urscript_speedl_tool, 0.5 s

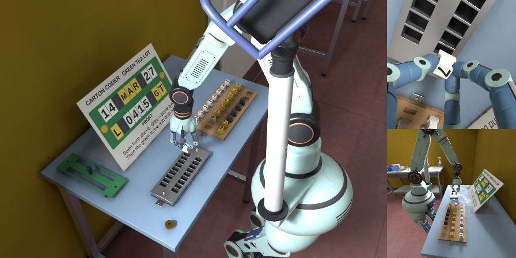R -37 978 898, 0 100 0, -86 0 51, 11, tips 0 -25 147, 6 5 145, -6 5 145. Base. Camera 1049, 0 71 71, 100 0 0

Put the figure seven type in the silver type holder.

speedl(in_tool([-0.001, -0.002, 0.013, 0.02, 0.00, 0.00]), a=5)
rq_move(255)
set_thumb([0.000, 0.000, 0.000])
set_index([0.000, 0.000, 0.000])
set_middle([0.000, 0.000, 0.000])
set_base([0.000, 0.000, 0.000])
